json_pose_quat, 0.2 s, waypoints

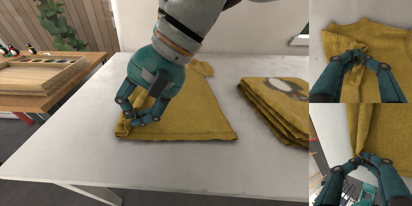R 341 59 35, -1 46 -89, -1 -89 -46, 0, tips 0 -5 146, 12 8 146, -12 6 146. L 675 -10 39, 35 1 -94, -23 -97 -10, 0, tips 0 6 147, 12 -7 148, -12 -7 147. Base. Head 3 42. Camera 188 4 213, 74 4 -67, 5 -100 0
{"right": {"position": [0.341, 0.059, 0.035], "rotation": [0.236, -0.972, 0.002, 0.004], "gripper": 0.000, "thumb": [0.000, -0.005, 0.146], "index": [0.012, 0.008, 0.146], "middle": [-0.012, 0.006, 0.146]}, "left": {"position": [0.675, -0.010, 0.039], "rotation": [0.028, -0.976, 0.124, -0.175], "gripper": 0.000, "thumb": [0.000, 0.006, 0.147], "index": [0.012, -0.007, 0.148], "middle": [-0.012, -0.007, 0.147]}, "base": [0.000, 0.000, 0.000], "head": [0.054, 0.734]}

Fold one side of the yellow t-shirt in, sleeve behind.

{"right": {"position": [0.341, 0.059, 0.033], "rotation": [0.239, -0.971, 0.002, 0.004], "thumb": [0.000, 0.022, 0.129], "index": [0.012, -0.013, 0.136], "middle": [-0.012, -0.013, 0.136]}, "left": {"position": [0.675, -0.010, 0.034], "rotation": [0.029, -0.976, 0.127, -0.175], "thumb": [0.000, -0.009, 0.139], "index": [0.012, 0.006, 0.142], "middle": [-0.012, 0.004, 0.142]}}
